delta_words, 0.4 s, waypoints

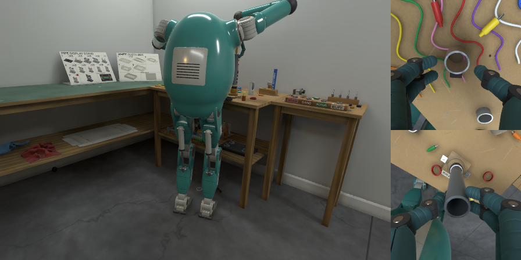R 275 13 1625, 0 100 -1, 100 0 -6, 26, tips 0 -22 145, 12 20 146, -12 22 146. L 3 223 1893, -1 100 1, 91 0 40, 50, tips 0 34 146, 12 -33 147, -12 -33 147. Base. Camera 1074, 1 32 95, 100 -3 0

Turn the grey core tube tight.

R right 0 ccw 6 open 6t500498500i500504500m500504500 L right 0 open 1t500500500i500500500m500500500
